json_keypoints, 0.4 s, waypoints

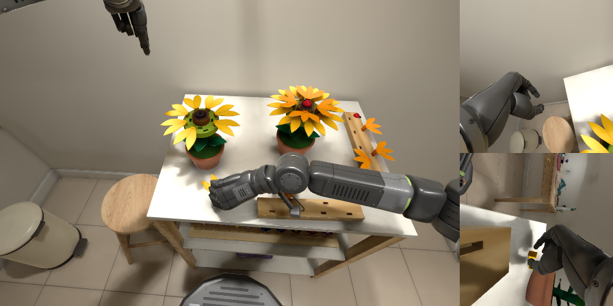R 372 60 819, 51 49 -70, -70 72 -1, 13, tips 15 27 124, 15 67 125, 6 43 74, -10 40 66, -21 39 60. L 622 263 1094, 0 0 -100, -94 -35 0, 8, tips 15 -31 125, 16 -63 125, 7 -44 74, -10 -41 66, -21 -39 59. Base. Head 5 49. Camera 96 7 1358, 61 5 -79, 8 -100 0
{"right": {"points": [310.4, 0.5, 903.4, 383.7, 47.6, 819.1, 360.4, 71.5, 818.9], "thumb": [15.3, 26.8, 124.0], "index": [15.4, 66.9, 125.4], "middle": [6.3, 43.4, 74.2], "ring": [-9.7, 40.3, 66.2], "little": [-21.2, 39.4, 59.9]}, "left": {"points": [621.3, 263.6, 1213.8, 608.8, 258.3, 1093.8, 634.6, 267.9, 1093.8], "thumb": [14.5, -30.8, 124.8], "index": [15.5, -62.7, 125.5], "middle": [6.6, -44.0, 73.9], "ring": [-9.6, -40.6, 65.8], "little": [-21.1, -39.3, 59.1]}, "base": [0.0, 0.0, 0.000], "head": [0.082, 0.861]}

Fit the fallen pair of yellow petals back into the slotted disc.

{"right": {"points": [310.3, 0.6, 902.5, 381.3, 49.9, 818.2, 362.5, 69.3, 818.0], "thumb": [15.3, 30.8, 124.0], "index": [15.4, 61.9, 125.4], "middle": [6.2, 43.4, 74.7], "ring": [-9.8, 40.2, 66.5], "little": [-21.5, 39.5, 59.3]}, "left": {"points": [621.4, 263.6, 1213.7, 609.0, 258.4, 1093.7, 634.6, 268.0, 1093.7], "thumb": [14.6, -30.9, 124.8], "index": [15.1, -62.7, 125.5], "middle": [6.5, -44.0, 73.5], "ring": [-9.7, -40.7, 65.2], "little": [-21.4, -39.4, 58.7]}, "base": [0.0, 0.1, 0.000]}
